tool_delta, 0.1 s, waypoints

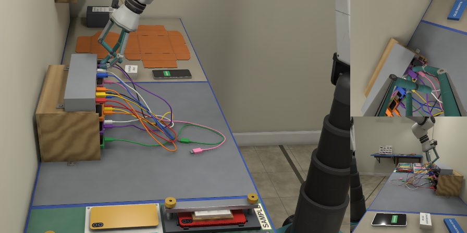R -206 560 1271, -51 86 -4, 86 51 11, 47, tips 0 53 154, 14 11 197, -15 11 196. Base. Camera 1596, 3 50 86, 100 -5 0

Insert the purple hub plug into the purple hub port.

R500501501500500500513t500500500i515492505m489495505 B500500500
